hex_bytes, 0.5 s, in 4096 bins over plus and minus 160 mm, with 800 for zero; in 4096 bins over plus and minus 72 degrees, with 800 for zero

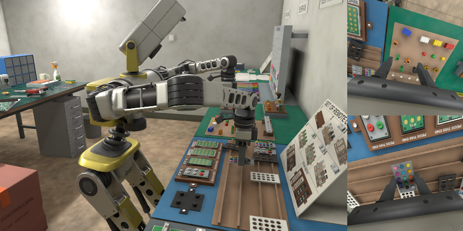R 231 428 841, 0 100 0, 25 0 97, 48. L 257 356 1279, 0 100 0, 25 0 97, 63. Base. Camera 1300, 0 30 95, 100 1 0

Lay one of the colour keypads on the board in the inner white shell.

BF9B8D86C8047FB80F9588008008008008008006CC800800800
